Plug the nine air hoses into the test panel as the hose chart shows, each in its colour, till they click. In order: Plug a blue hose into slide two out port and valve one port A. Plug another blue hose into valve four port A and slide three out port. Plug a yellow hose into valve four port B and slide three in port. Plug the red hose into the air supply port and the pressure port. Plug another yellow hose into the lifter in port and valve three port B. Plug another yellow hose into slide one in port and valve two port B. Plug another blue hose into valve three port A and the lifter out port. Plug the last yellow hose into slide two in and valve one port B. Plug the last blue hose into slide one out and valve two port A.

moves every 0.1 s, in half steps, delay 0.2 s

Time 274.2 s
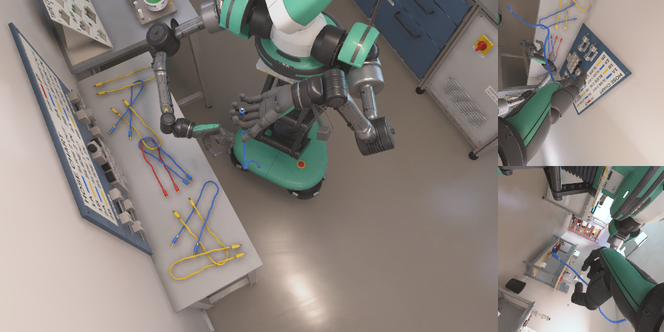C568 R477802381561529426577501564014t517526607i517568608m506543574r490540566l478539560e419779481 L489686357405469497531405501000t564404580i523419605m505416610r487421607l468431592e585747368

B502501491
B503501488
B503501486
B504501485
B504501484
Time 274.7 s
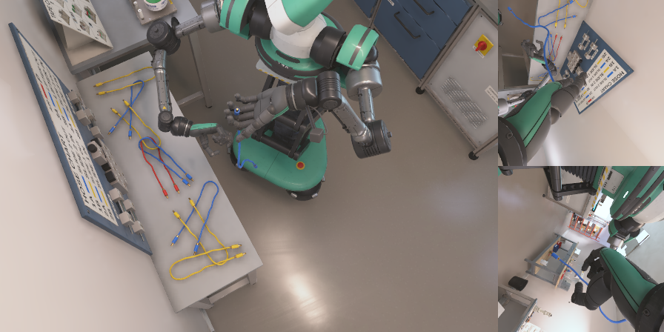C568 R473802382558529424579500561014t517526607i517568608m506543574r490540566l478539560e419779484 L485687357405469501531405500000t564404580i523419605m505415611r487422606l468431592e581747365

B504502482
B504502481
Lm499501500r499500500 B504501482
B505501482
B504501483
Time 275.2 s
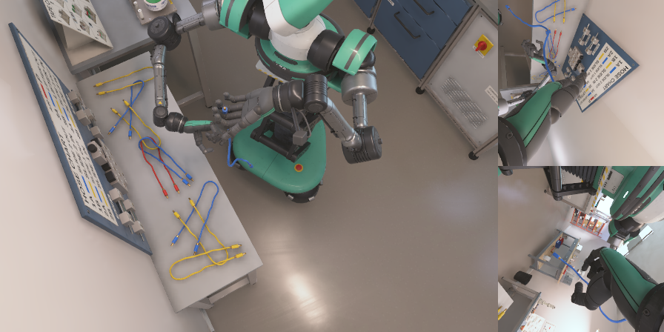C568 R468802384554529421583500556014t517526607i517568608m506543574r490540566l478539560e419779489 L478687358405469506530405498000t564404580i523419605m505415611r487422606l468431592e574747361

B504502483
Lm500501499r501500500 B503501485
B504501487
B503501489
B502501491
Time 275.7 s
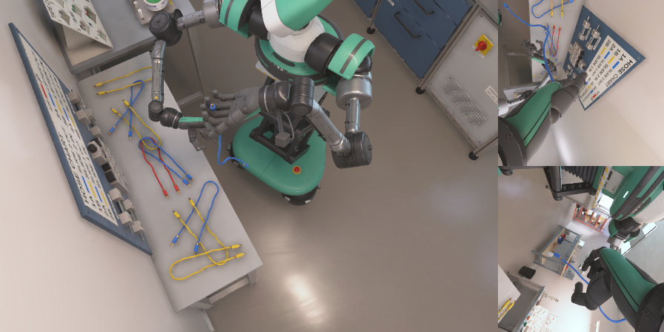C568 R463802386549529418586500552014t517526607i517568608m506543574r490540566l478539560e420779494 L471687360405469511530405496000t564404580i523419605m504416611r487422606l468431592e567747357

B501501493
hold
Lm500500501 B501500498
B501500498
B501500495
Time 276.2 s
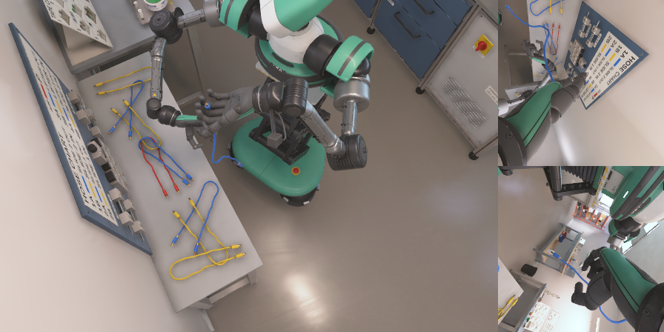C568 R461802387547529417587501550014t517526607i517568608m506543574r490540566l478539560e420779495 L469686361406469513530405496000t564404580i523419605m505416611r487422606l468431592e565747356

B502501492
B503501489
B503501486
B503501483
B505502481
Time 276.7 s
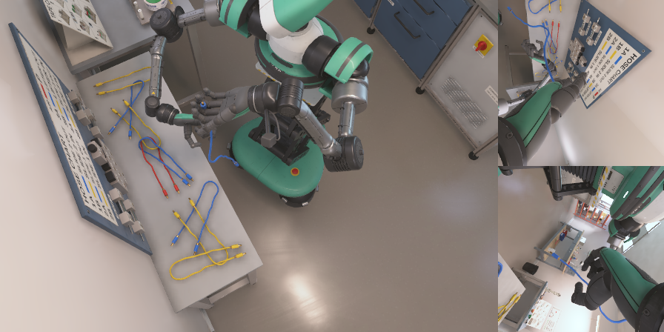C568 R457802388544529415588500547014t517526607i517568608m506543574r490540566l478539560e421779498 L464687362406469517530405495000t564404580i523419605m505416611r487422606l468431592e561747354

B506502478
B506502476
B506502474
Lm500500499 B506502473
B507502472
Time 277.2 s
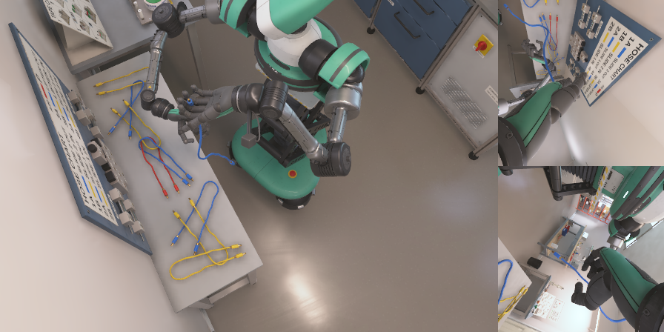C568 R450802392537529412592500539014t517526607i517568608m506543574r490540566l478539560e422779504 L455687366408470524529405492000t564404580i523419605m505416611r487422606l468431592e551747350

B507503471
B507503470
B507502469
B508502469
Lm500501501 B507502470
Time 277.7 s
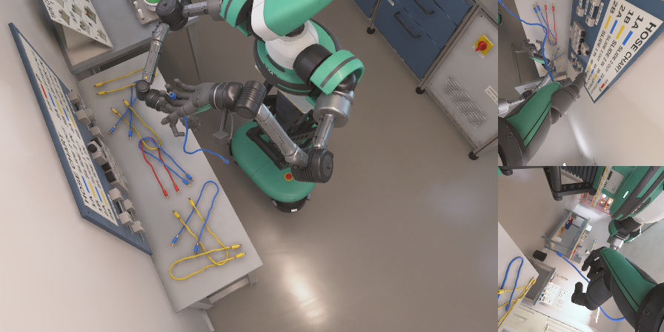C568 R441802399528529409596501529014t517526607i517568608m506543574r490540566l478539560e425779513 L443687371411469534529405489000t564404580i523419605m505416610r487422606l468431592e537747346

B507502471
B507502472
B507503473
B505502475
B505502477
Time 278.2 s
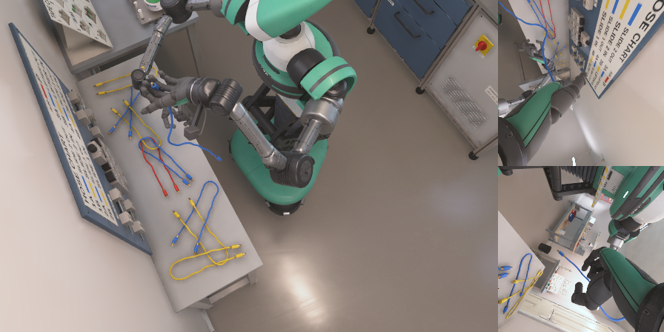C568 R434802405520529406598500521014t517526607i517568608m506543574r490540566l478539560e429779520 L433687378414470542527405487000t564404580i523419605m505416611r487422606l468431592e523747343

B505502479
B505502481
Lm499500500 B504501484
B503501486
B502501489
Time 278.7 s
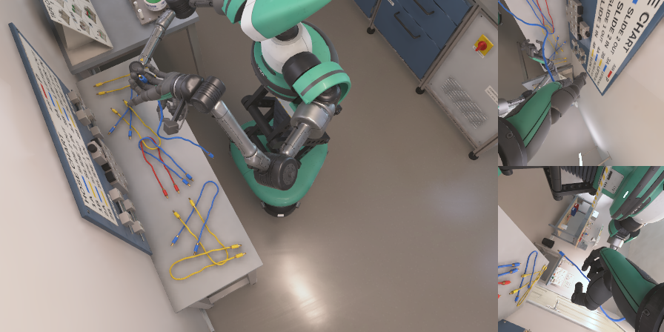C568 R429802410513529405599500514014t517526607i517568608m506543574r490540566l478539560e432779526 L426687383418470548526405485000t564404580i523419605m505416611r487422606l468431592e514747342

B502501493
Lm500500499 B501500496
hold
hold
hold
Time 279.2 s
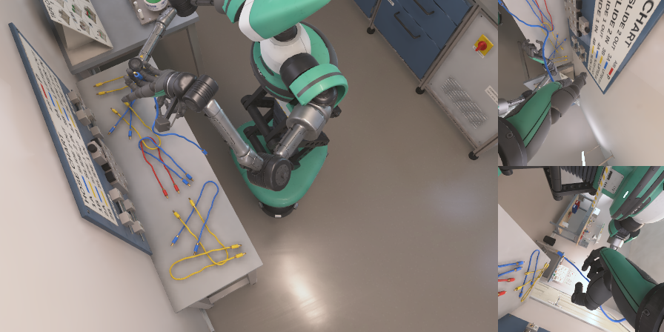C568 R427802412511529405599500511014t517526607i517568608m506543574r490540566l478539560e433779528 L424687385419469550526405484000t564404580i523419605m505416611r487422606l468431592e510747342

hold
hold
Lm500500501
hold
hold
